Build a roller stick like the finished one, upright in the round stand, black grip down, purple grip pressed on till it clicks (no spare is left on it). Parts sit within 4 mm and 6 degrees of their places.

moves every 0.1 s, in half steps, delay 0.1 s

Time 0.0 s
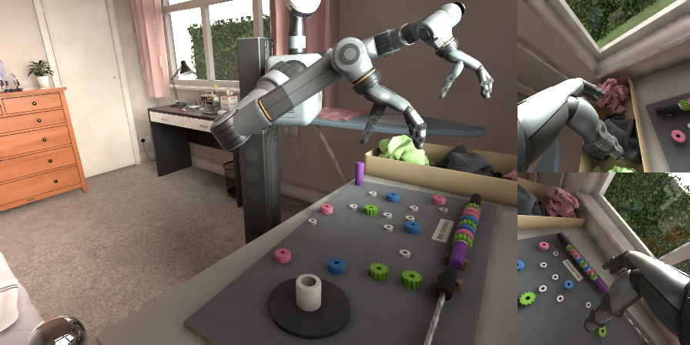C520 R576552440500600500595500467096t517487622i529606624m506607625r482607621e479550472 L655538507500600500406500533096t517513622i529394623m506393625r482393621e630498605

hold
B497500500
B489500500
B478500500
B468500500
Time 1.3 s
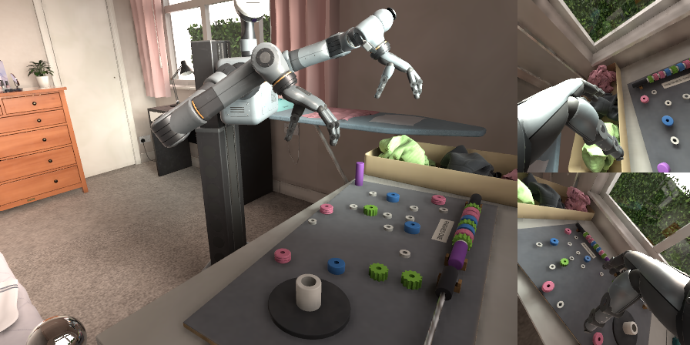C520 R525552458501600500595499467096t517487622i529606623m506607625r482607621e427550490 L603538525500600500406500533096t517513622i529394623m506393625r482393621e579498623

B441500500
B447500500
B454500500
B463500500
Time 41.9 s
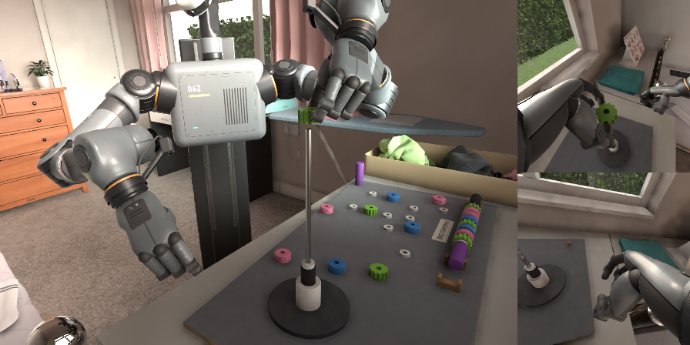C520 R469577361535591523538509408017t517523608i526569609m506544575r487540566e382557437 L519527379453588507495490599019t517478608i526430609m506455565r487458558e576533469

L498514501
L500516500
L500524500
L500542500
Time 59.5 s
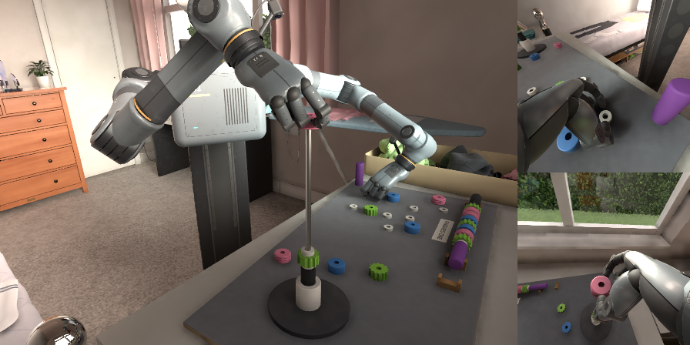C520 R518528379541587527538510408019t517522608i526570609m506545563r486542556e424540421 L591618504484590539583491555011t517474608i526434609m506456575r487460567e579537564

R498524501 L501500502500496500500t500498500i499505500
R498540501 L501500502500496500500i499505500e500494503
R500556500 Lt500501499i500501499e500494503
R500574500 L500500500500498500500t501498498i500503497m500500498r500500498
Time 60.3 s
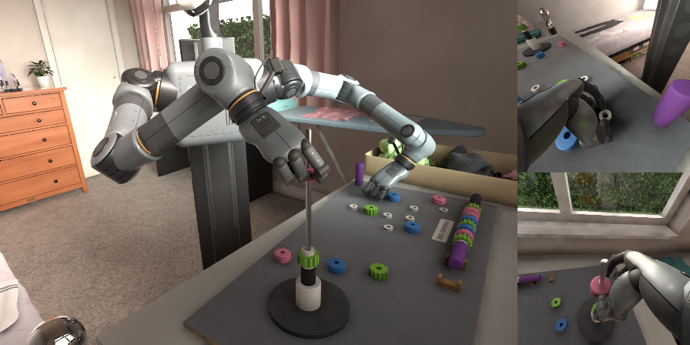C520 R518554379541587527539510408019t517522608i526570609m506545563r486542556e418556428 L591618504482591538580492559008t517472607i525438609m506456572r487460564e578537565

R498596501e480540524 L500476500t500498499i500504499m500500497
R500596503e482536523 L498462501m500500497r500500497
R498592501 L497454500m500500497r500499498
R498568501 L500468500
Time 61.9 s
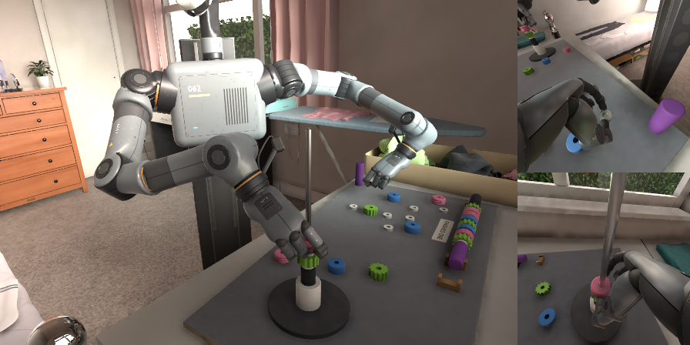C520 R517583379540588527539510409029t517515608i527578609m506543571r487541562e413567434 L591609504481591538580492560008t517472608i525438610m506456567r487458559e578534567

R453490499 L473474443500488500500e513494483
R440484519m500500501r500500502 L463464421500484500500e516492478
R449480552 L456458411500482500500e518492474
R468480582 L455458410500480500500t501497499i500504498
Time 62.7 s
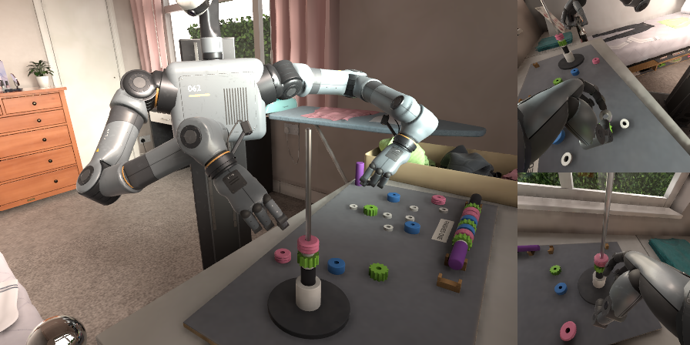C520 R502579401540588526539509408029t517515608i527578609m506544575r487540566e396575445 L574593470473590533564491577008t517472608i525438609m506455565r487458558e586530553

R503562576 L456458408499480498500t500494497e523470449
R508574566 L456458408498480501500e522464442
R514578557500500500500 L458458407498480501500
R513574549498500501500 L458458407497480500500t501494497
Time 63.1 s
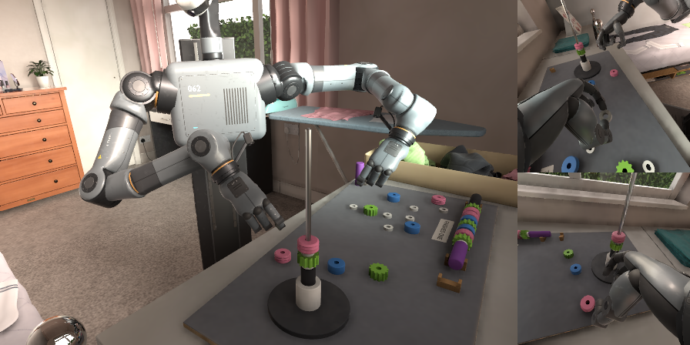C520 R503594417540588526538509408029t517515608i527578609m506544575r487540566e393582456 L564584449468590529552491585008t517472608i525438609m506456564r486457557e591521540

R507556534e494512526 L459458409497480500500e513484439
R504536522 L460458410497480500500e512528442
R503518510 L458456412498480501500
L456452411498480501500
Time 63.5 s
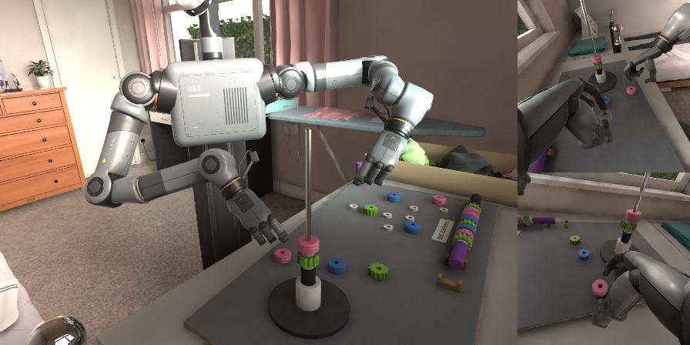C520 R505604424539588525538509408029t517515608i527578609m506544575r487540566e392584460 L555575430465591524539491592008t517472608i525438609m506456564r486457557e594523526

L457446413497480500500
L455442417497480500500
L456436421498480501500
L456430426500482500500
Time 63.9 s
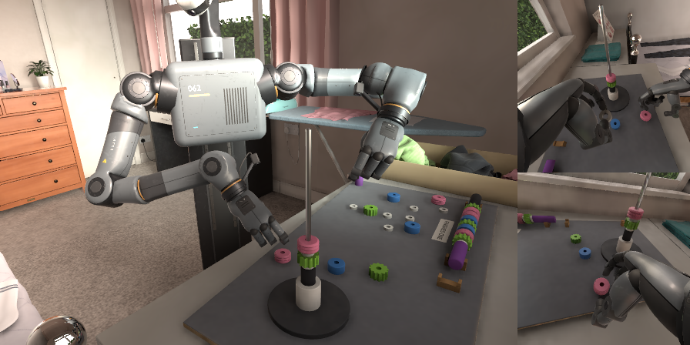C520 R505605424540588525538509408029t517515608i527578609m506544575r487540566e392584460 L545562411462590518525491596008t517472608i525438609m506456564r486457557e594529510

L457426430499482498500t501495498i499506497
L456426433497480500500t501494497i499507496
L455426434498480501500t501496498i499505497
L455424434498480501500t501497499i500504498
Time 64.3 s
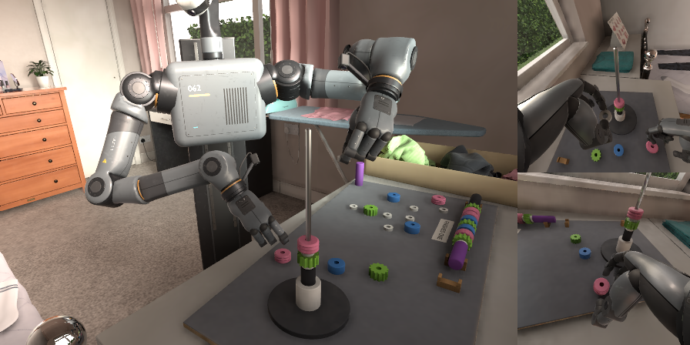C520 R505605423539588525538509408029t517515608i527578609m506544575r487540566e392584460 L536546395459591513511491599008t517472608i525438609m506456564r486457557e589529491

L458426434499482498500t501496498i499505497
L460430438499482498500t501497499i500504498
L468446452498486501500t501496498i500505497
L478464469498492501500
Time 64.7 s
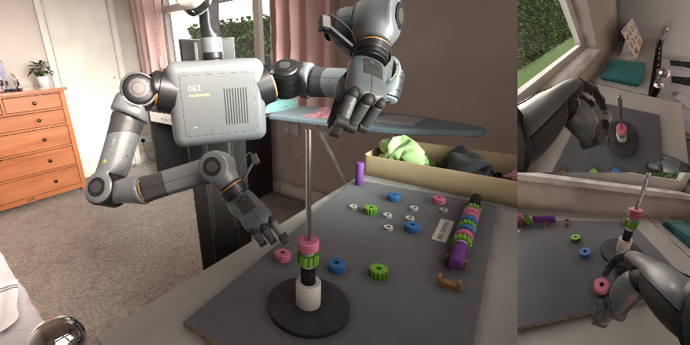C520 R505605423540588525538509408029t517515608i527578609m506544575r487540566e392584460 L526529380458591507497491600008t517472608i525438609m506456564r486457557e582524475

L491482487i500505498
L498494497500498500500t501498499i500503499
Lm500500501r500501501
Lm500500502r500501502
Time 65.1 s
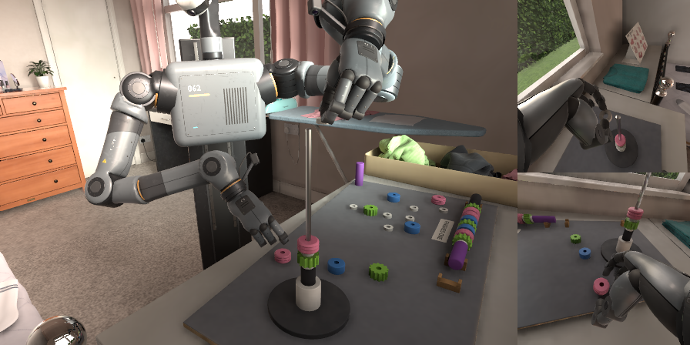C520 R505605424540588525538509408029t517515608i527578609m506544575r487540566e392584460 L524527378458591506495491599008t518472608i525438609m506456564r486457557e580523473

hold
hold
hold
Le491526491
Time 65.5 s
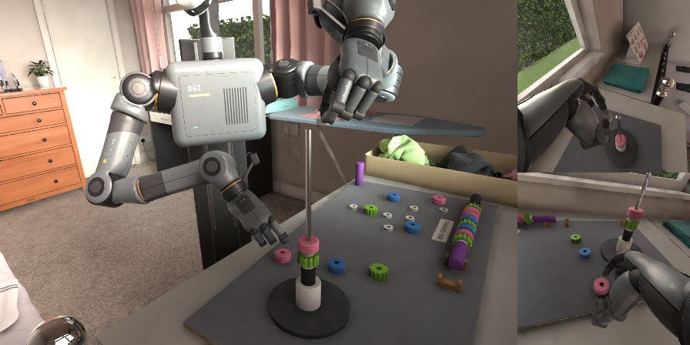C520 R505605424540588525538509408029t517515608i527578609m506544575r487540566e392584460 L525527378458591506495491599008t518472608i525438609m506456566r487458559e580523473

Le482546481
R500500500 Le476548478
Le479536481
hold
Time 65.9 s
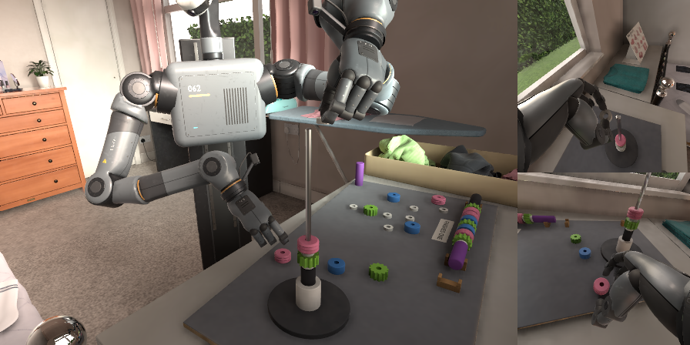C520 R505605423539588525538509408029t517515608i527578609m506544575r487540566e392585460 L525527378458590506495491599008t518472608i525438609m506456566r487458559e576532469

hold
hold
R504510492 L490500503500500497500
R510524483 L478500504502500496500t499498498m500500501
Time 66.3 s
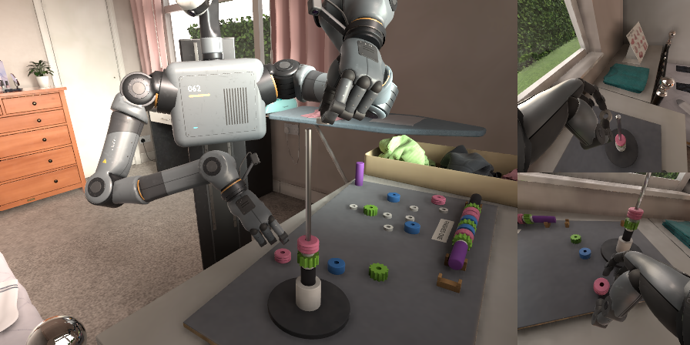C520 R505605423540588525538509408029t517515608i527578609m506544575r487540566e392585460 L524527378459591506495491599008t518472608i525438609m506456566r487458559e575532468

R514538478 L472500503504500495500
R515546477 L475502503503500493500
R510544483 L485502503502500496500
R504532495t501503500i500498500 L492504503502500499500
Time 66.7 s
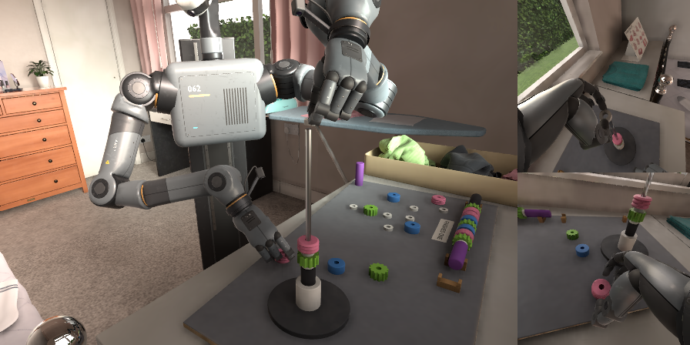C520 R508615418539588525538509408029t517515608i527578609m506544575r487540566e395585460 L519527379462592508494489599008t517472607i525438609m506456567r487458559e574531466

R500518500500500500500t500505500i499496500 L496508501
R498506501500498500500i499495500 L498512501
R500500500500496500500t500504500i500495500 L500518500
Rt500503500i499495500 L500524500
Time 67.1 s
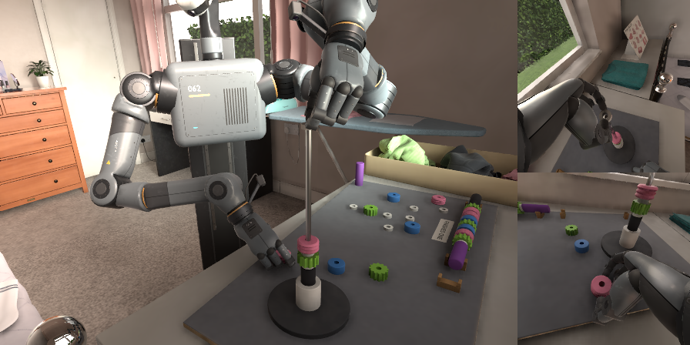C520 R508617418539588526540509409021t517520608i526572609m506544575r487540566e395586460 L519531379462592508494489599008t517472607i525438609m506456567r487458559e574532467

R500500500500498500500i499495500 L500542500
R500500500500496500500t500498500i500499500 L500562500
R500498500500496500500t500501499i500498498m500500499r500500499 L500584500
Rt501504499i500496498m500500497r500500497 L500602500
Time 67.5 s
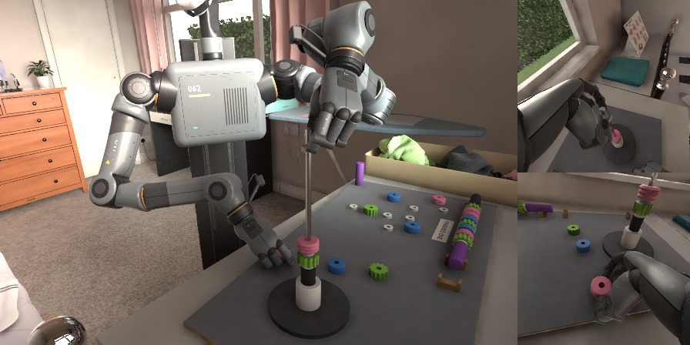C520 R508617418538588527542509410021t517519608i526571609m506544574r487540566e395585459 L519543379462592508494489599008t517472607i525438609m506456567r487458559e575539470

R500500500500498500500t501507498i500494497 L498610501
R500498500500496500500m500500497r500500497 L498610501
R500488500t501507498i500493498m500500497r500500497 L500610500499500498500
R499476498m500500497 L501604502
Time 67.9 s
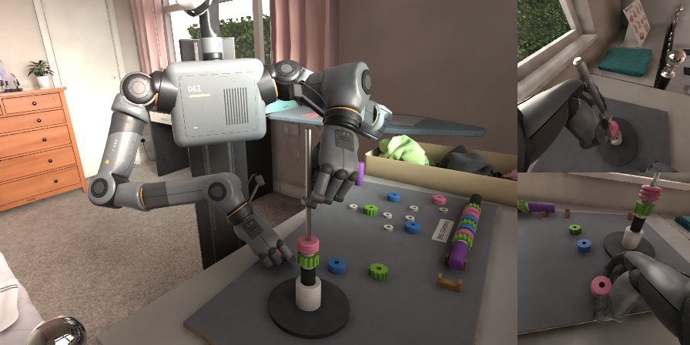C520 R508615418538588528544509411019t517521607i526570608m506544570r487540562e394585459 L519571379463592508494489599008t517472607i525438609m506455567r487458559e575550476

R499462498m500500497r500500497 L501576502
R500454500m500500497r500500497e500488483 L500544500500500500500t501499499
R501468502 L498520501t500499500i500501500
R500490500m500500497r500501497 L498506501500498500500t500501500i500499500
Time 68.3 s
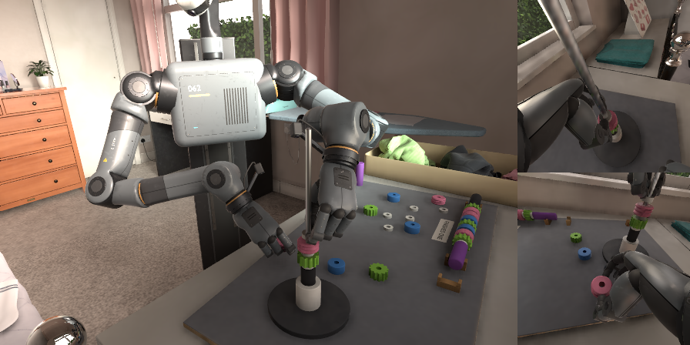C520 R508608418538588528544509411018t517522607i526570609m506544567r487540559e394583456 L518579379463592508494489599008t517472607i525438609m506456567r487458559e574555479

R500498500 Lt500502500i500498500
Lt500505500i501494500m500500502r500501502
Rm500501498r500501499 Lt500505500i501493500m500501505r500501505
Lt500503500m500500506r500501505
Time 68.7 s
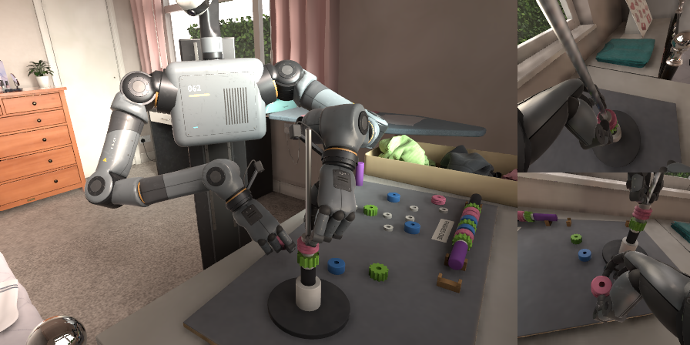C520 R508608418538588528544510411018t517522607i526570609m506544565r487541557e394583456 L518579379462592508494489599014t517476607i526433609m506456568r487459561e574555479

R499498498 L503498500m500500505r500501505
R500488493 L516498498m500500504
R498472484 L534498500r500500503
R497446468 L560500508
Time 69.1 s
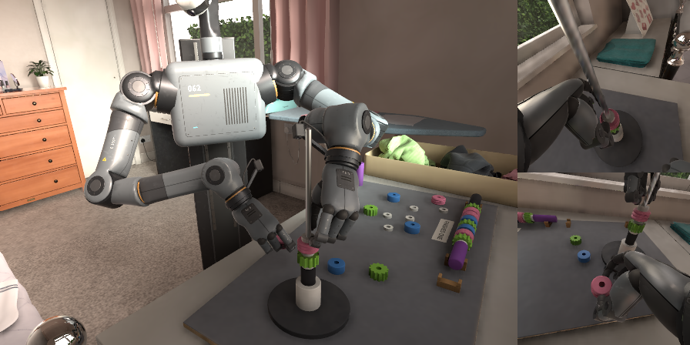C520 R508603416538588528544510411019t517522607i526570609m506545564r487542557e395582454 L524579379462592508494489599016t517477607i526431609m506456575r487460566e576555480

R496426454500502500500 L579504524
R494414447 L581510550500502500500
R494412447500502500500 L572516569500504500500
R494410447 L566520578501504502500
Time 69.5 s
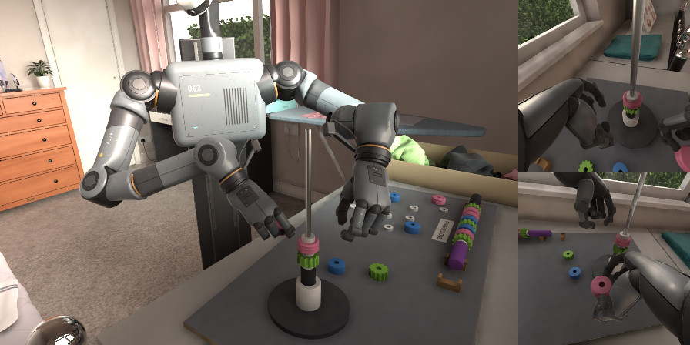C520 R507585404538588527542510410019t517522607i526570609m506545564r487542557e398576445 L541582391462592508495490599016t517477607i526431609m506456575r487460567e583553494

R494410447500502500500 L564520579500504503500
R495410445e518454453 L564522579500506500500e531474594
R495412445500502500500e516450454 L564522579501506502500
R495412445 L563520578501504502500
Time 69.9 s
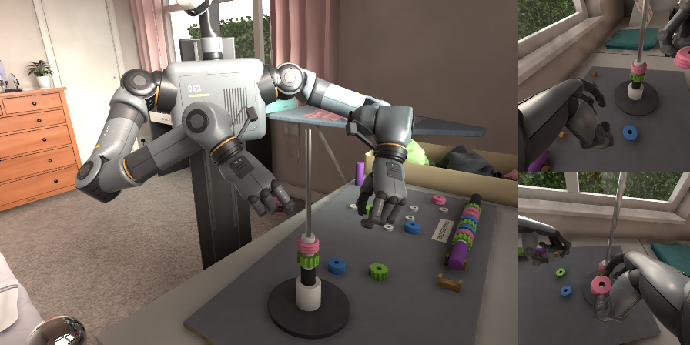C520 R506565392539588527541510409019t517522607i526570609m506545564r487542557e402566435 L555587408461592509499490599016t517477607i526431609m506456575r487460567e590548515

R493412446500502500500 L563520580501504502500
R493412446 L564520579501504502500
R493410446497502500500 L564522579501504502500
R496410446497504500500 L564522579500506500500
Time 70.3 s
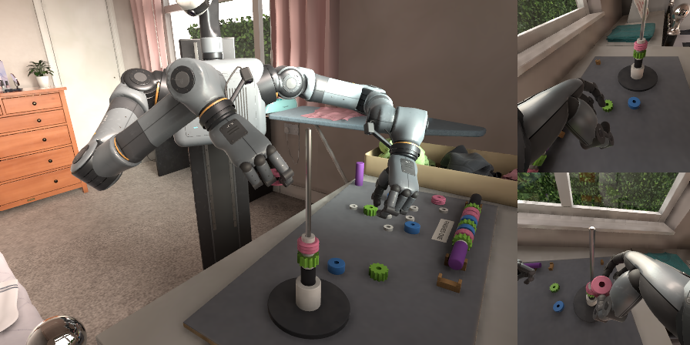C520 R504545380539588526540509409019t517522607i526570609m506545564r487542557e407554427 L569591426461592509502491600016t517477607i526431609m506456575r487460567e591541534

R499412451 L564522579501506502500
R512414462500502500500 L564522579501504502500
R526420474500502500500 L564522579501504502500
R531448495 L564524579501504502500
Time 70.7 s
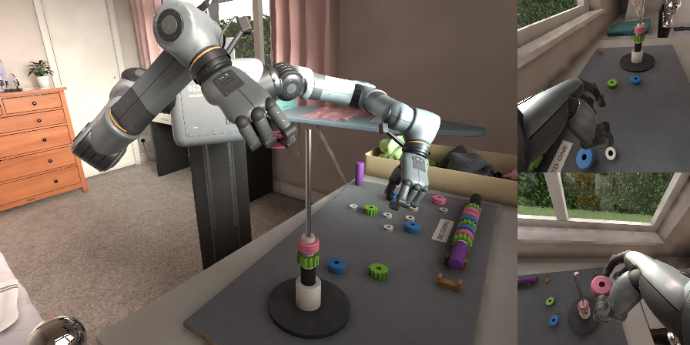C520 R507529373539588526539510408019t517522607i526570609m506545564r487542557e415540421 L582595441461591510505491600016t517477607i526431609m506456575r487460567e587541548

R527480510500502500500 L564524579501504502500
R516496508 L564522579501504502500
L564520579503504500500
R500500500 L564522579503506500500
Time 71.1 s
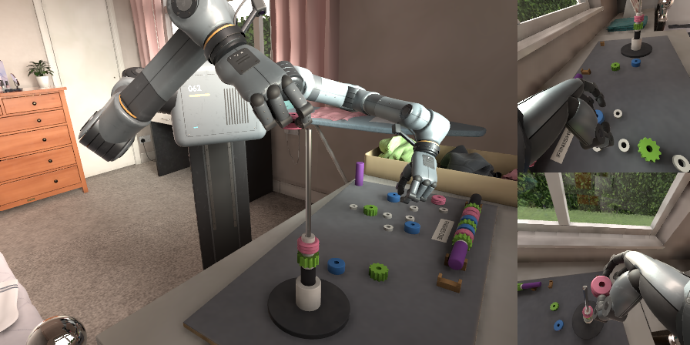C520 R511526375539588526538510408019t517522607i526570609m506545564r487542557e419538420 L596600459460591511507492599016t517477607i526431609m506456575r487460567e581544557

L562522579501506502500
L561522577
L559520571501504502500
L543514553
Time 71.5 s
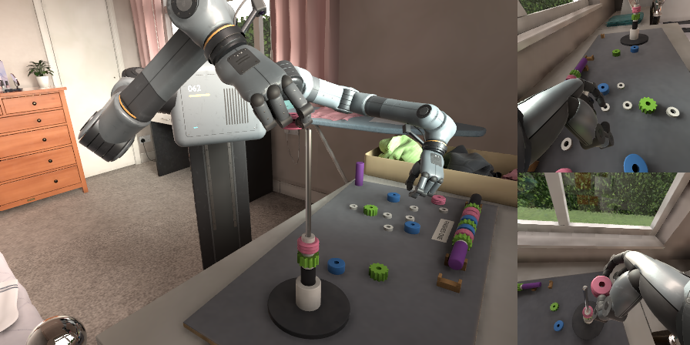C520 R511526375540588526538510408019t517522607i526570609m506545564r487542557e419538420 L610605475459591512511492599016t517477607i526431609m506456575r487460567e578547560

L528508532500502500500
L513504515
hold
hold
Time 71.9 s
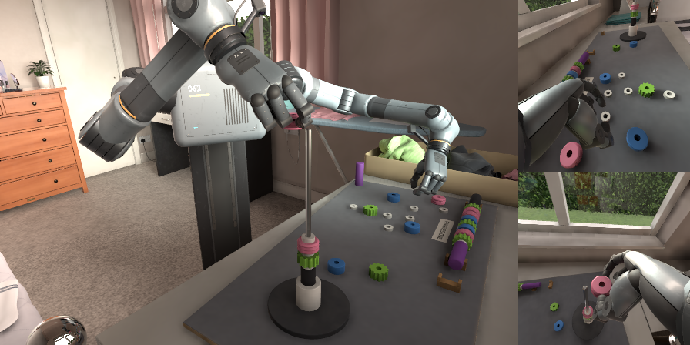C520 R511526375540588526538510408019t517522607i526570609m506545564r487542557e418538420 L614606480459591512512492599016t517477607i526431609m506456575r487460567e578547560

hold
hold
R511500509 L498510494
R524500517502500499500 L498524487e506502488
R531500519 L498540480
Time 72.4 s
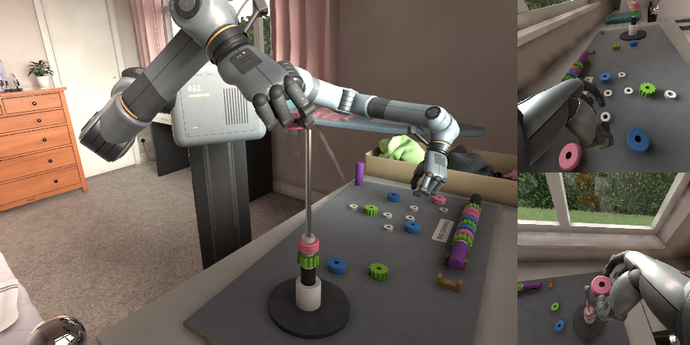C520 R513526376540588526538510408019t517522607i526570609m506545564r487542557e420538421 L613608478459591512512492599016t517477607i526431609m506456575r487460567e579547559

R527502517502500499500t500505499r500501500 L497550472
R518504512 L496544481
R509506506 L497530492t501497500i500503499
R501508502 L499516498t500495500i499506499
